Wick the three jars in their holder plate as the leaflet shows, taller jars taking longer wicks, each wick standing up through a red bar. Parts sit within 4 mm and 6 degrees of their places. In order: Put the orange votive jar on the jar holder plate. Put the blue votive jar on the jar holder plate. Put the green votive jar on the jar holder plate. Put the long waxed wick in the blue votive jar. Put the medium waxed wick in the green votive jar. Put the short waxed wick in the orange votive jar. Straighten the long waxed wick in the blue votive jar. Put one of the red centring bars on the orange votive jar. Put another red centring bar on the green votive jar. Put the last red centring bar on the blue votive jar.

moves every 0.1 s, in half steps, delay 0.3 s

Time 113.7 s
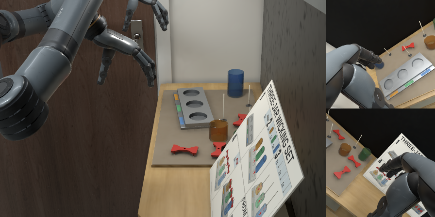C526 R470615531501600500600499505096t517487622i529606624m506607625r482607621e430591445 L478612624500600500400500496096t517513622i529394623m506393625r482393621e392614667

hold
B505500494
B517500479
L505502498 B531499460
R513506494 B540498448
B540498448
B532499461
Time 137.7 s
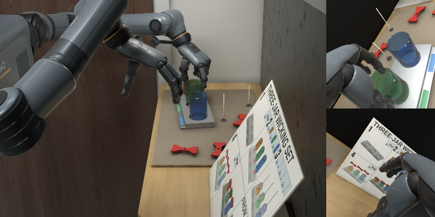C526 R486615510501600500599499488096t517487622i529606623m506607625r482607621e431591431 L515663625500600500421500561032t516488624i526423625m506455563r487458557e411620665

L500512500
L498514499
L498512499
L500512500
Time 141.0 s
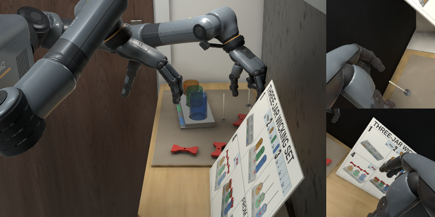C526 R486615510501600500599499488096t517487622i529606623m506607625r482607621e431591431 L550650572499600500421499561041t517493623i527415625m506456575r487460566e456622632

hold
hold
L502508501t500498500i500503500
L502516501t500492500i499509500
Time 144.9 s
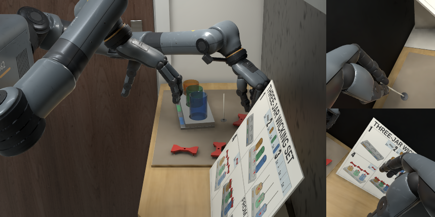C526 R486615510501600500599499488096t517487622i529606623m506607625r482607621e431591431 L552659571500600500421500561000t517463624i524448625m506456571r487459563e456626629

L441438554496484499500
L435438559496482499500
L434440561498482499500
L434442561498482499500
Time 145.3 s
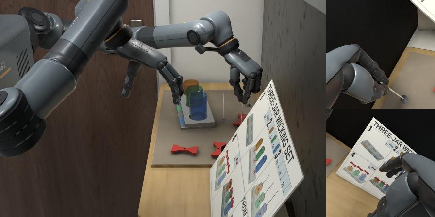C526 R486615510501600500599500488096t517487622i529606623m506607625r482607621e431591431 L546650576501600499417501556000t517463624i524448625m506456571r487459563e452625637

L432444562496480499500e433466562
L431450564496480499500
L437466558498484499500
L447482548498486499500
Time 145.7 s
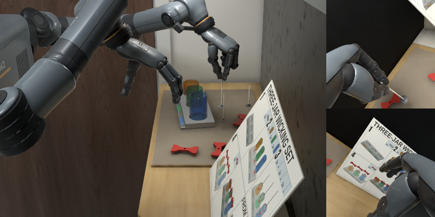C526 R486615510501600500599499488096t517487622i529606623m506607625r482607621e431591431 L532638589503600497410504544000t517463624i524448625m506456571r487459563e440621651

L467500530499490502500
L484512513
L496512505
hold
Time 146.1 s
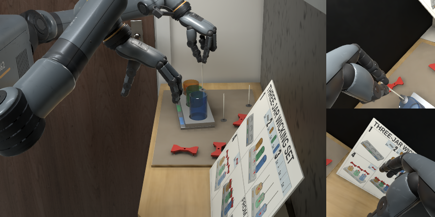C526 R485615510501600500599499488096t517487622i529606623m506607625r482607621e431591431 L519630601506600495406507532000t517463624i524448625m506456571r487459563e424615661

hold
hold
L502514501497500501500
L504530501496500500500
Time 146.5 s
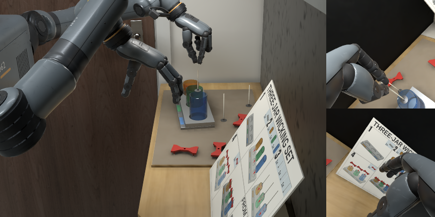C526 R486615510501600500599499488096t517487622i529606623m506607625r482607621e431591431 L517632603505600495405506530000t517463624i524448625m506456571r487459563e422615662

L502552501
L500566500
L500572500
L500570500
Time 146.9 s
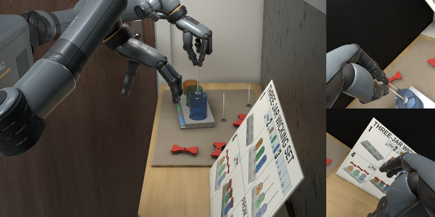C526 R486615510501600500599499488096t517487622i529606623m506607625r482607621e431591431 L517635603504600494405506530000t517463624i524448625m506456571r487459563e421617662

L500558500
L500540500
L500524500
L500514500
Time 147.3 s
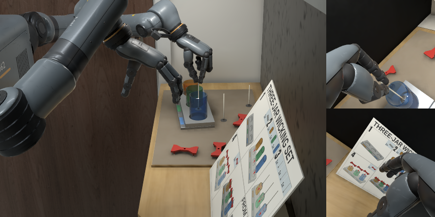C526 R486615510501600500599499488096t517487622i529606623m506607625r482607621e431591431 L517649603505600493405506530000t517463624i524448625m506456571r487459563e418622662

hold
hold
hold
Lt500499500i500502500
